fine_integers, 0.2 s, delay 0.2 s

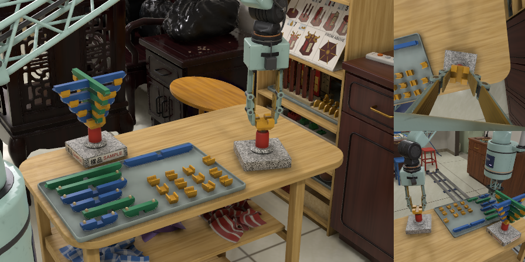R 976 376 152, 0 0 -100, 93 -36 0, 55. Base. Camera -79 -1015 923, 46 78 -43, 86 -51 -1
97638,37616,15214,25917,17751,-20,5503,0,0,0

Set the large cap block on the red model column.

97622,37617,14117,25914,17747,17,4533,1,0,-1
